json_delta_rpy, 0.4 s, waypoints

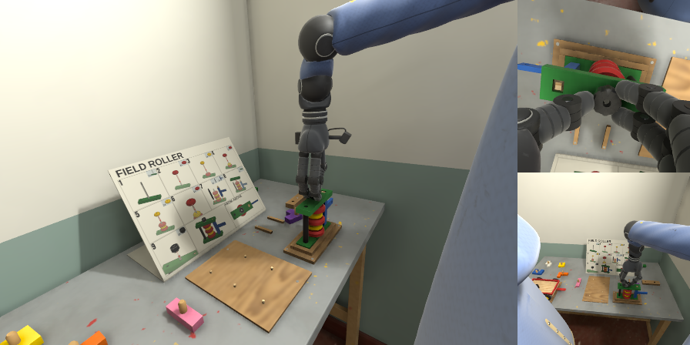R 541 314 160, -1 0 -100, -97 24 1, 19, tips 0 -21 177, 15 21 179, -15 20 178. Base. Camera -71 275 423, 90 28 -32, 28 -96 -7

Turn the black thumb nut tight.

{"arm": {"position": {"x": -1.8, "y": -0.3, "z": -0.8}, "rotation": {"roll": 0.0, "pitch": -0.2, "yaw": -44.2}, "grip": 0.03, "thumb": {"thumb_x": 0.0, "thumb_y": 12.2, "thumb_z": -4.0}, "index": {"index_x": 0.0, "index_y": -11.3, "index_z": -3.6}, "middle": {"middle_x": 0.0, "middle_y": -8.0, "middle_z": -2.5}}, "base": {"forward": -0.1, "left": -0.1, "turn_left": 0.0}}
